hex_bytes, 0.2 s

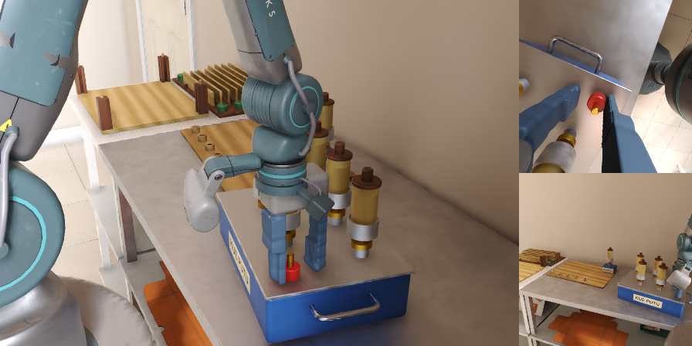R 25 467 671, 0 100 0, -92 0 -39, 41. Base. Camera 572, 0 43 90, 100 1 0

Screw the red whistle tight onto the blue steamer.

8038247BF8008008008AB800800800
